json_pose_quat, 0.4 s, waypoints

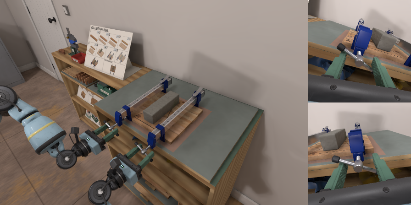R 663 -101 41, 100 0 0, 0 -100 9, 53. L 655 101 40, 100 0 -1, 0 -100 10, 53. Base. Camera 387 -445 612, 56 56 -61, 67 -74 -6
{"right": {"position": [0.663, -0.101, 0.041], "rotation": [0.033, 0.706, 0.032, 0.706], "gripper": 0.053}, "left": {"position": [0.655, 0.101, 0.040], "rotation": [0.037, 0.708, 0.034, 0.704], "gripper": 0.053}, "base": [0.000, 0.000, 0.000]}

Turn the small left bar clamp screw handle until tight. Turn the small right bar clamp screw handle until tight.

{"right": {"position": [0.653, -0.099, 0.043], "rotation": [0.183, 0.680, 0.183, 0.686]}, "left": {"position": [0.644, 0.101, 0.041], "rotation": [0.190, 0.683, 0.187, 0.680]}}
